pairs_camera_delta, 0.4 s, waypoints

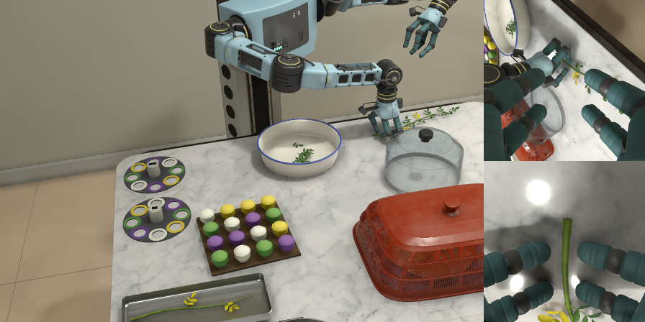R 452 -80 1870, 9 82 56, -29 -52 80, 18, tips 19 -17 109, 19 17 109, -19 17 109, -19 -17 109. L 552 -360 1885, -49 87 7, 62 29 73, 32, tips 18 24 131, 19 -24 131, -19 -24 131, -19 24 131. Base. Camera 1786, -9 -82 -57

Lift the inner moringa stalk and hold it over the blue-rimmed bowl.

R: position x=+0 y=+0 z=+0 grip=-13 thumb thumb_x=+0 thumb_y=+6 thumb_z=-3 index index_x=+0 index_y=-9 index_z=-5 middle middle_x=+0 middle_y=-9 middle_z=-5 ring ring_x=+0 ring_y=+9 ring_z=-5 | L: position x=+0 y=+0 z=+0 grip=+1 thumb thumb_x=+0 thumb_y=+1 thumb_z=+0 index index_x=+0 index_y=+0 index_z=+0 middle middle_x=+0 middle_y=+0 middle_z=+0 ring ring_x=+0 ring_y=+0 ring_z=+0 | base forward=+0 left=+0 turn_left=+0.0
